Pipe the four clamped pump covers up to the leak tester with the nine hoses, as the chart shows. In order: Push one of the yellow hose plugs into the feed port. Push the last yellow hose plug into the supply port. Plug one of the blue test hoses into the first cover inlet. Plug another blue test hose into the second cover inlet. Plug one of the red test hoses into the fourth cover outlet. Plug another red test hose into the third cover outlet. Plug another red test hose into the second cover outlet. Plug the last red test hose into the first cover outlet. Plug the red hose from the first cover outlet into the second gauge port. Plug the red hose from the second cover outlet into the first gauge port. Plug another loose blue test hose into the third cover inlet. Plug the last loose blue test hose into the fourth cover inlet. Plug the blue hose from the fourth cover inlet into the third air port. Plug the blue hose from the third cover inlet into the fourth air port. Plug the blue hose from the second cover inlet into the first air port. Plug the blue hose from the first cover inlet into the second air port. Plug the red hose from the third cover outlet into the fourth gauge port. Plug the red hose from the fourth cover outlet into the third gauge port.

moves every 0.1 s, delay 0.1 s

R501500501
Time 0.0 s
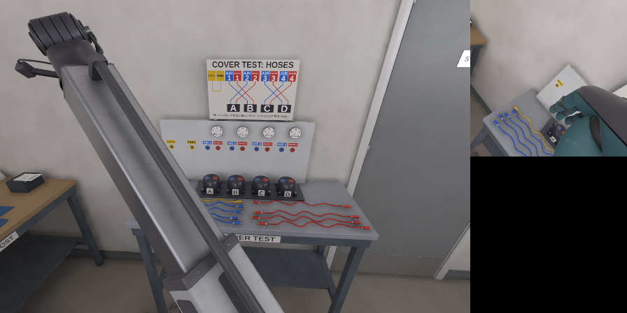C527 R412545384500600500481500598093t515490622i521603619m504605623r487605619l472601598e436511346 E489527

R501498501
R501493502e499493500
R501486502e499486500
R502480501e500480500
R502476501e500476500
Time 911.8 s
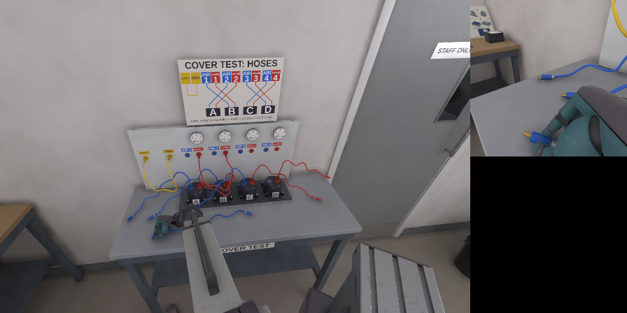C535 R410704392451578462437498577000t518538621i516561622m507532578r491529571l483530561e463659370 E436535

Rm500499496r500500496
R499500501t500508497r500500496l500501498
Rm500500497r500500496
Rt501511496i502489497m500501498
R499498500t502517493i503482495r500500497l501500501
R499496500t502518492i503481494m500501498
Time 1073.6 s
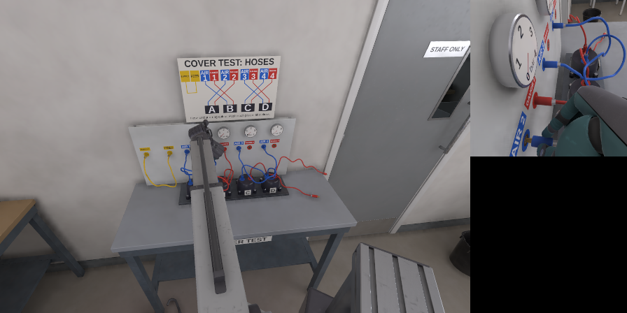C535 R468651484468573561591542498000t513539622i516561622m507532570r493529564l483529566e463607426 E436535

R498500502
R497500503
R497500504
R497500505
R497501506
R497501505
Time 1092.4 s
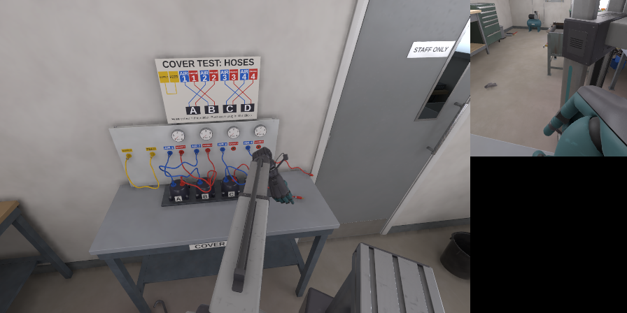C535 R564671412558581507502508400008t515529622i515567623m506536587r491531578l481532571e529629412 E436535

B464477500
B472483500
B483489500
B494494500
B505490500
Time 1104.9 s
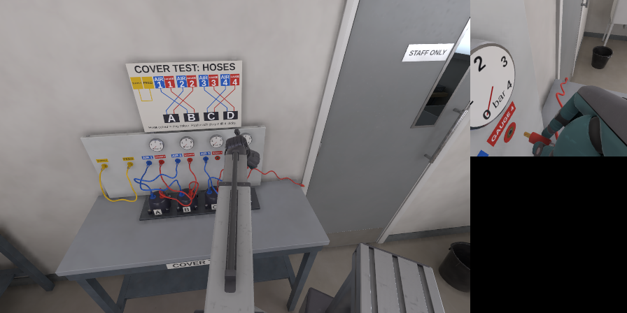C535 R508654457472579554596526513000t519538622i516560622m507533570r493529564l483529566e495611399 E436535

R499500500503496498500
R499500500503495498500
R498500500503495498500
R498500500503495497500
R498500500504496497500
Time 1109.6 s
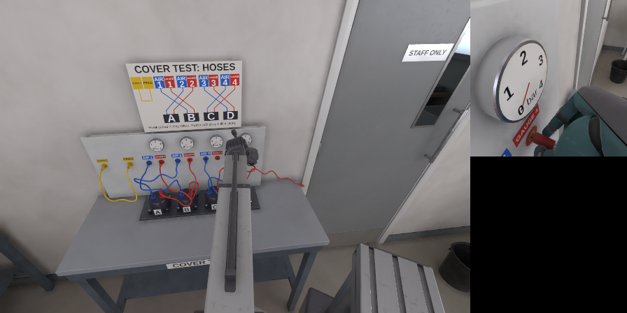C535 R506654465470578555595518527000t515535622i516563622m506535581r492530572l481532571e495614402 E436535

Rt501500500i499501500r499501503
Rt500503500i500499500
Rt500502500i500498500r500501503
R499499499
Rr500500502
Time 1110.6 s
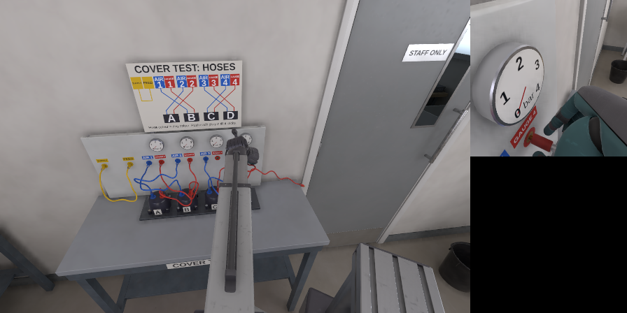C535 R507653464470578555595518527009t515528622i515567623m506536587r491531578l482532571e495613401 E436535

R503483493
R502484494
R500489497
R499496499
hold
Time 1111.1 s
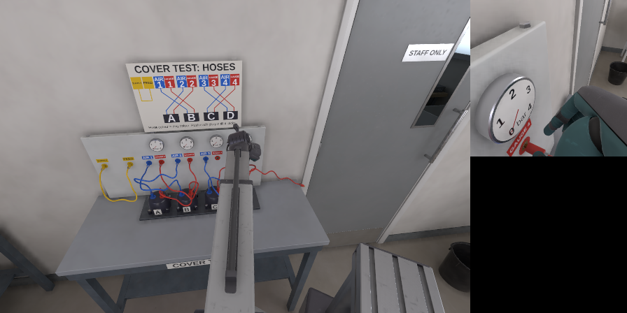C535 R508645461470578555595518527009t515528622i515567623m506536587r491531578l482532571e496607399 E436535

hold
Rt506499500i506501500m500498506r499500508l502498503
Rm499506512r498506513l502499504
Ri505500500m499513515r498510515l497508513
Rm499514515r499512515l496508513
Rm499516513r499514514l497510513
Rm499516511r499516512l499507509
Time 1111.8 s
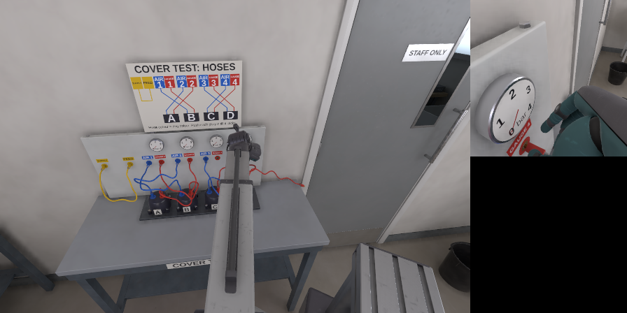C535 R508645461470578555595518527014t521527622i521568623m505544600r490538592l481534579e497607398 E436535

Rm499515510r499517511l499506507
Rm500511507r500513508l499505506
Rm500507506r500509506l500504505
Rm500506505r500507505l500504505
Rm500506505r499506505l500504504
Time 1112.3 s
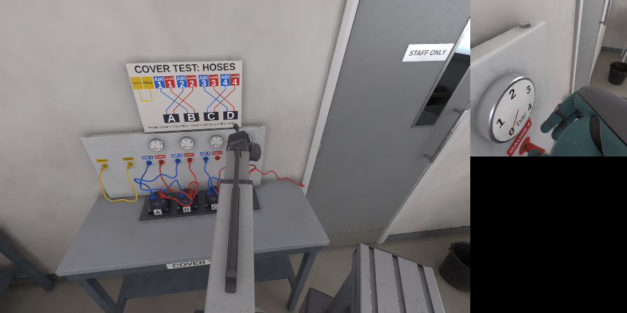C535 R508645461470578555595518527024t521527622i521568623m504565616r488560610l478545593e497607398 E436535

Rm500506504r499505504l499504504
R499500499r499506504l499504504
R498503498504503499500r500506504l499504504
R497506496507506499500m500501501r500506503l500504503
R496508495510508499500r500504502l500505503
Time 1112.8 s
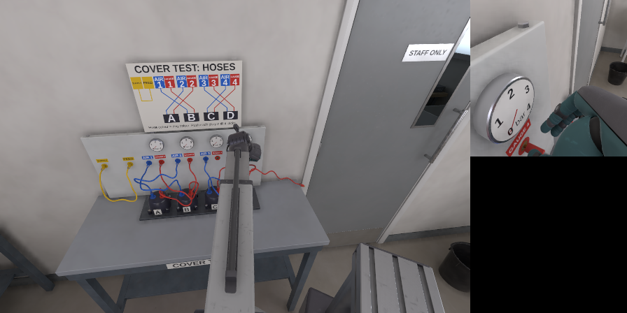C535 R509646461471577557595517526029t521527622i521568623m504573622r487570617l477552600e496608398 E436535

R497509495512508499500l499505503
R496510495512508499500l499505503
R496510495512507500500l499505502
R496510495512505500500l499506502
R497510495512504500500l499506502
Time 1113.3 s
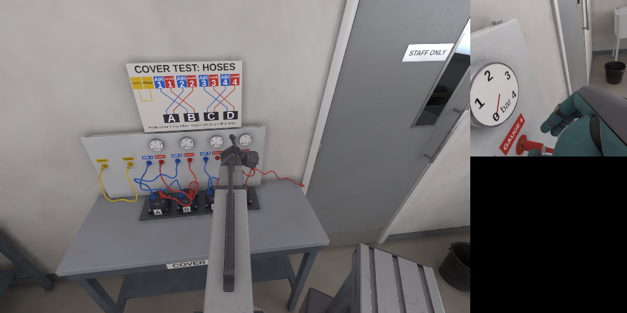C535 R508650459480565573598512516029t521527622i521568623m504574623r487574619l476558605e490619390 E436535

R497510496511503501500l498505502
R498509497509502502500l497505502
R498507498508502502500l495506501
R498507499507501501500l494508501
R498507501506501501500l494508501
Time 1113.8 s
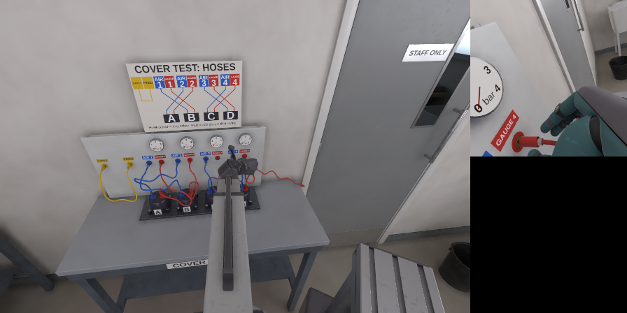C535 R507654458484549585599511513029t521527622i521568623m504574623r487574619l479565607e488629385 E436535

R499508501506500502500
R499507501506500502500l495506500
R499506501505500502500l495506500
R499505501l495505500
hold
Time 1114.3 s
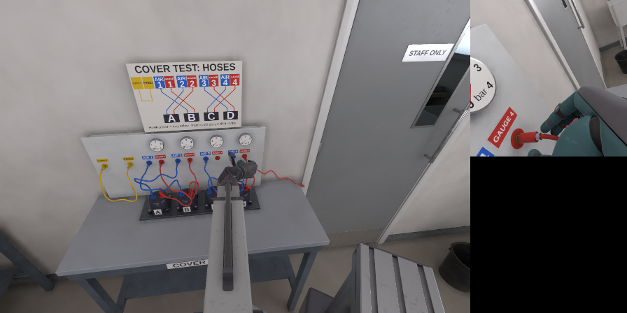C535 R506657458483538591598513513029t521527622i521568623m504574623r488574619l477572608e488635383 E436535

hold
hold
R501502501
R503503502
hold
hold
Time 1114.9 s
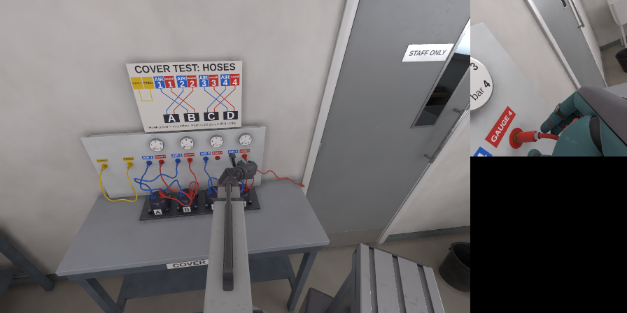C535 R507658459483537591598513513029t521527622i521568623m504574623r488575619l476573608e489636383 E436535

hold
Rt500514500i500488498
Rt501518498i500485497
Ri500485497
Ri500490497
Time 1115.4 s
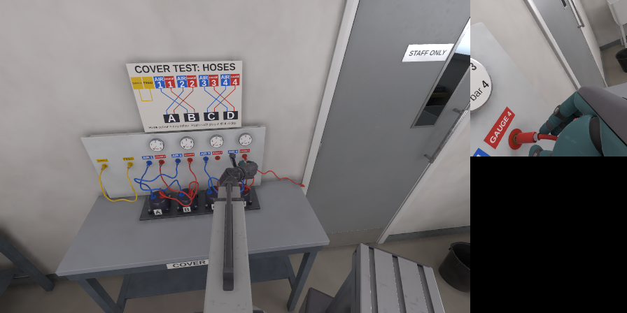C535 R507658459483537591598513513016t521536622i521560622m504574623r488574619l476573608e489636383 E436535

hold
hold
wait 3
R499500503
R498500506
R498500506
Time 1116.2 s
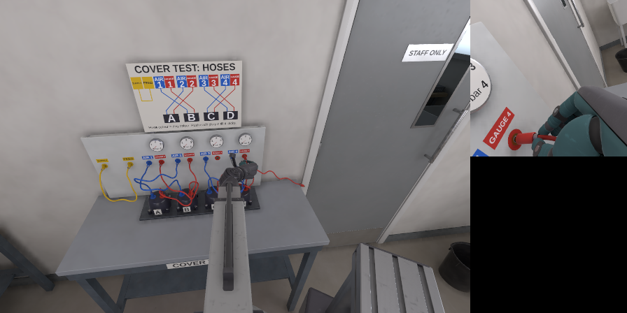C535 R507658459483537591598513513011t522541621i522559622m504574623r488574619l474574608e489636384 E436535

R497499505t500506498
R496498506t501510497
R496498506t501513496
R496498506t502516494i499485495
R497498507t502518492i499485496
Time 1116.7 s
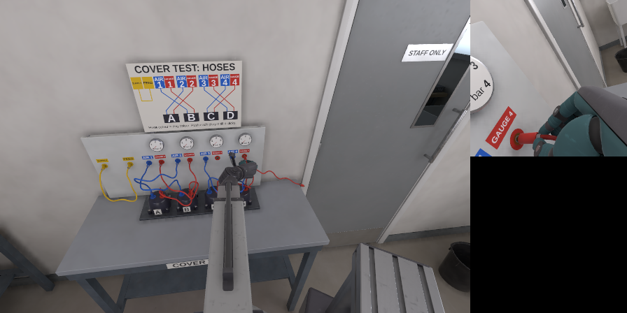C535 R507658460483537591598513513010t521542621i522559622m504574623r488574619l474575608e488636385 E436535

Rt503520489
Rt504522487
hold
Rt505522486
hold
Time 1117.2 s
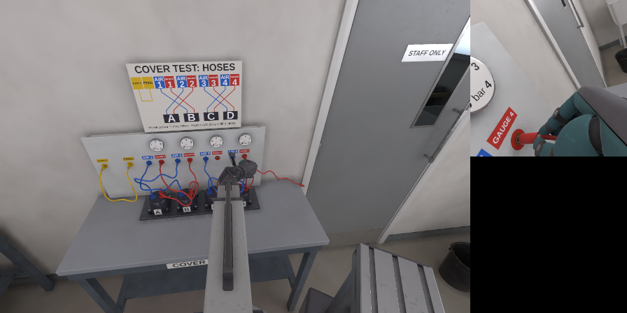C535 R507657460483537591598513513009t520542621i521560622m504574623r488575619l474575608e488636385 E436535

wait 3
Rt503504499
Rt504506499
Rt506509498
Rt507512497
R497499508t508513495
R496499509t509516493
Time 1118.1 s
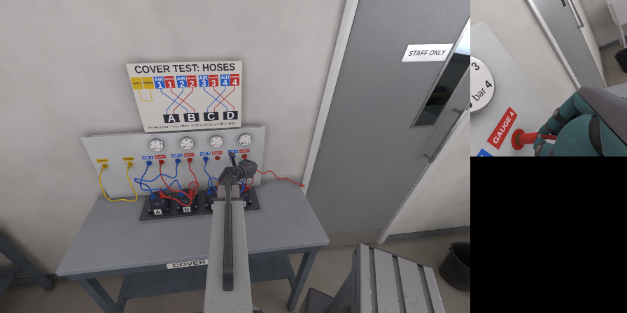C535 R507657460483537591598513513009t520543621i521560622m504574623r487575619l474575608e488636385 E436535

R496499511
R496499512
R496500513t502502499
R496500513t504503498
Rt505505496
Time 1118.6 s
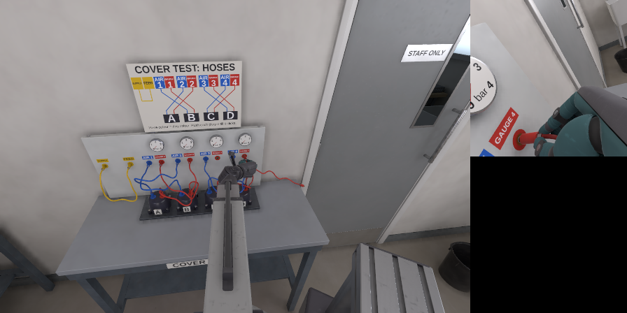C535 R506657461484537591598513512009t520543621i521560622m504574623r487575619l473575608e488636386 E436535

Rt507508495
Rt508514493
Rt509519491
R497500509t511518491
Rt512518491
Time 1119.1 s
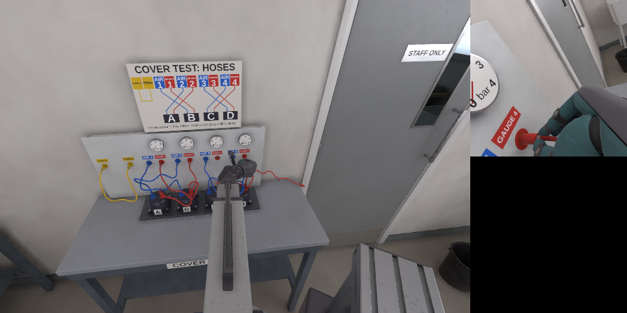C535 R506657462483537591598513513010t520540620i521557622m504574623r488574619l474575608e487636387 E436535

Rt513511493i500494498
Rt515506495i500510501
Rt516504495i498510501
Rt515500497i497510501
Rt504494501i497510500
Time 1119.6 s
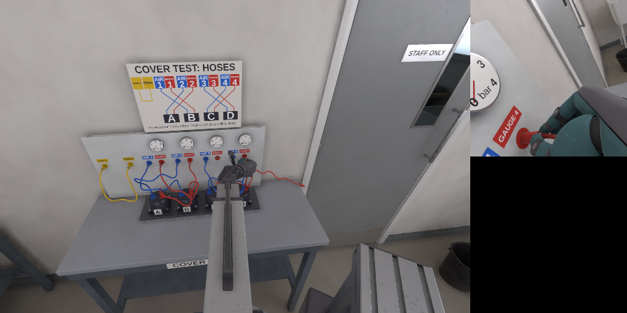C535 R506657462483537591598513513011t531544617i521565623m504574623r487574619l473576607e487636387 E436535

Rt492489505i500504500
Rt488488506i502499500
Rt488490504
Rt492493502i501496500
hold
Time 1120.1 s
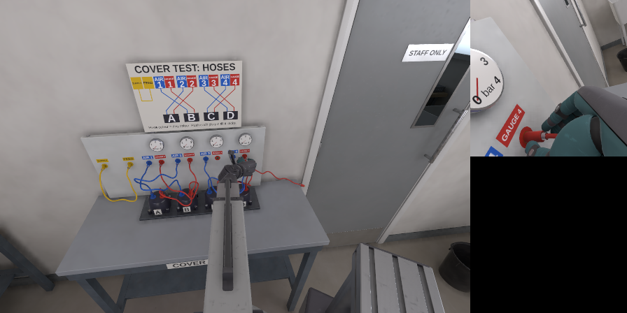C535 R506657463483537591598513514024t527533621i520570623m504574623r487574619l473576607e488636387 E436535

Rt498497501
Rt499498500
hold
hold
R500494496
R502487488498501500500
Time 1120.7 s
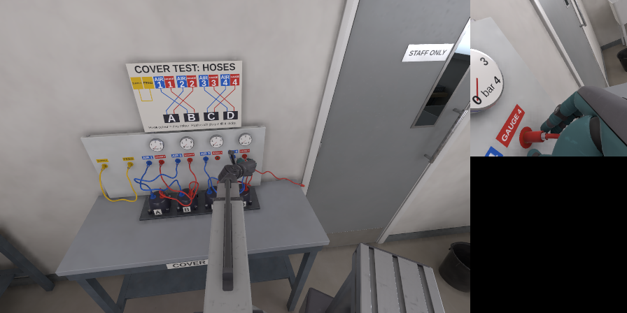C535 R506657463483537591598513514029t521527622i521568623m504574623r487574619l473576607e488636387 E436535

R505479484494501499500
R505474484488500498500
R504473485485498498500
R504475486485497499500
R502483491490497499500
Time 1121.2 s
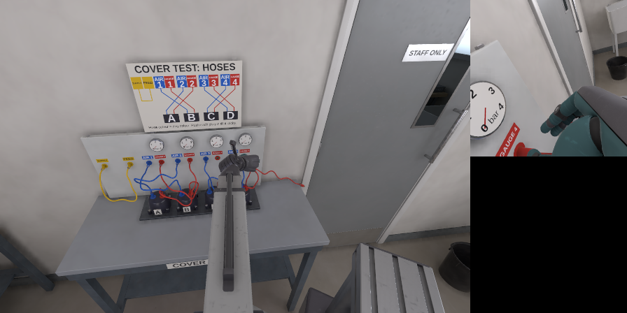C535 R508646454483553583598513512029t521527622i521568623m504574623r487574619l472576607e489622383 E436535

hold
R499499500
R499500500500500500500
hold
R499499500t494499500i498501500m500491496r500491497l501494500
R499495499502499497500i495503500m502465469r503459466l506470491
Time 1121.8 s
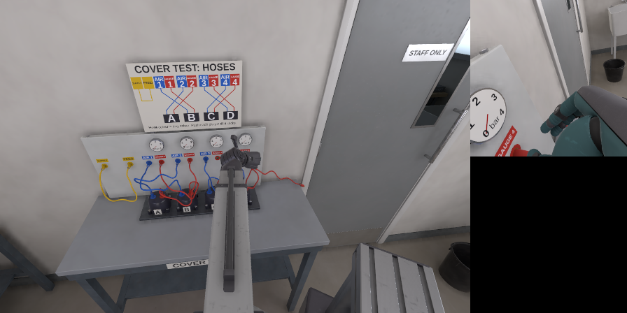C535 R509644452481558579598513513029t521527622i521568623m504574623r487574619l472576607e491615382 E436535

R500490498504497492500i496501500m502466470r504460464l509458469
R502485498507495486500i497500500l507467467
R505481500509493482500t499500500i498499500m501493490l504485475
R516486505509492477500m500497493l501497488
R531496511507492473500m500498494r500499497l502498494
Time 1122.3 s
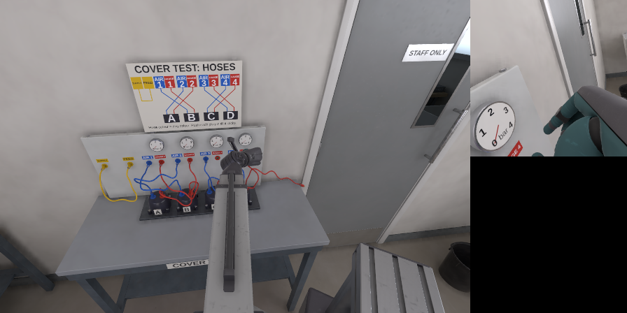C535 R511636452487553584597490522013t515526622i515569623m506538592r491533583l481534576e491617378 E436535

R544506511503491471500r500498495
R552511505500491470500
R557513496499490474500r500499497
R558514487498490480500
R542510487498493488500
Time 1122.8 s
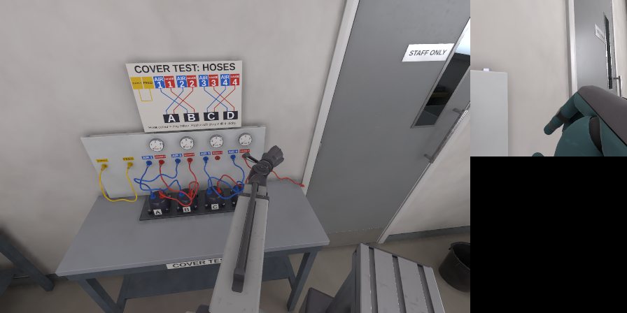C535 R534640455498554584578448535012t515526622i515569623m506536587r491531579l482532571e511628377 E436535

R518504493498497495500
hold
hold
hold
R503500500500499499500
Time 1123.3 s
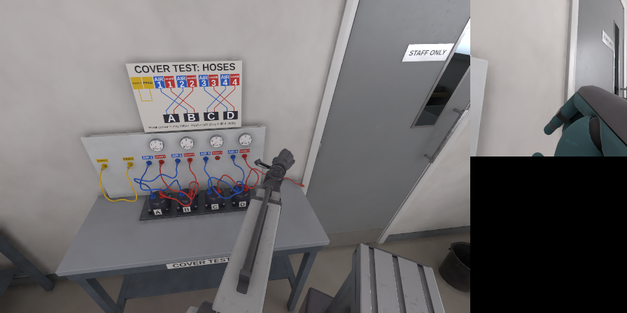C535 R545643452498556583569441541012t515526622i515569623m506536587r491531579l482532571e522631374 E436535

R513503499500496498500
R526509495499492496500
R535516490497488495500
R536520486495488496500
R528518486494491498500
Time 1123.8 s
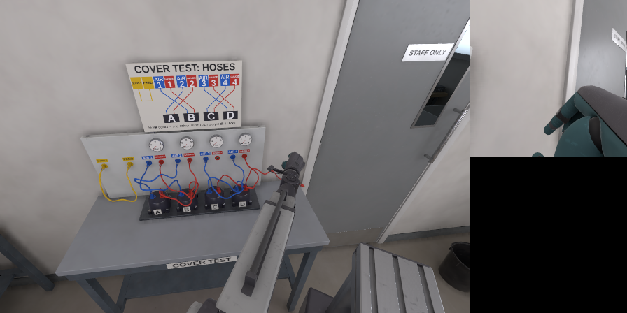C535 R557648449491559581560439552012t515526622i515569623m506536587r491531579l482532571e535634371 E436535

R514510491496495500500
hold
hold
hold
hold
hold
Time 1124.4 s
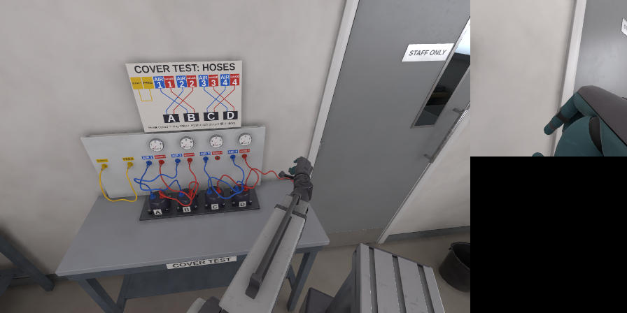C535 R563652446486562577556441558012t515526622i515569623m506536587r491531579l482532571e545636369 E436535

R507509509495494493500
R514518518490488487500
R519523522486485486500
R518522521485485486500
R517520521484486487500
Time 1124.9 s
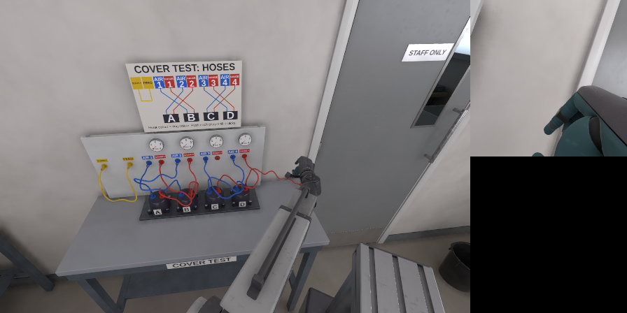C535 R569660453485575564535443574012t515526622i515569623m506536587r491531579l482532571e554636376 E436535

R516520521484486487500
R515520521483486488500
R515520521482487488500
R515520521482488489500
R514521520482489490500
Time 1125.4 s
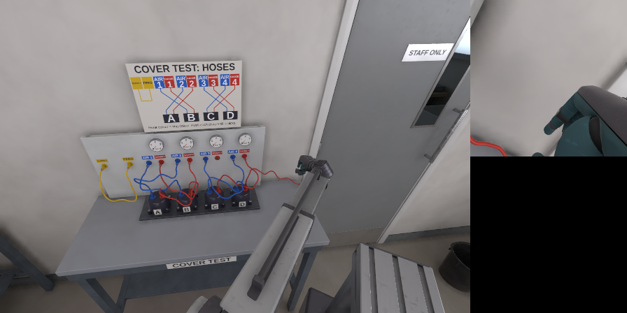C535 R578672463492593535503465594012t515526622i515569623m506536587r491531579l482532571e570633396 E436535

R509523518486492493500
R504526516492495495500
R500525512496498497500
R499520508
R498511504
